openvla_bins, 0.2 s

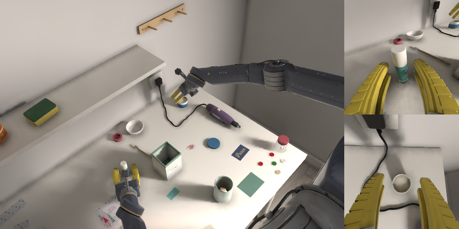R 52 -102 1444, -26 28 92, 79 -48 37, 79. L -205 244 1203, -22 -47 85, 97 -22 12, 56. Camera 1068, -6 -68 -73

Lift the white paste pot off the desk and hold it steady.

128 128 128 128 128 128 182 129 130 123 128 128 128 128
